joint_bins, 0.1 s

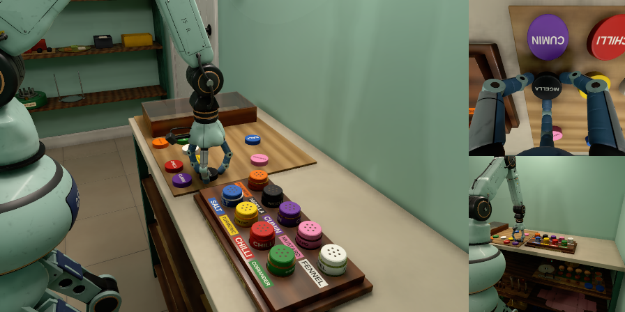R joints 3 32 121 2 19 -65, 393 -22 23, 0 0 -100, 50 87 0, 48, tips 0 -32 146, 28 16 146, -28 16 146. Torso joints 281. Base. Camera 136 -768 494, 36 81 -47, 91 -40 0

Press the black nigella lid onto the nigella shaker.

128 126 128 128 129 128 134 128 123 128 133 131 128 123 131 128 128 128 128 128
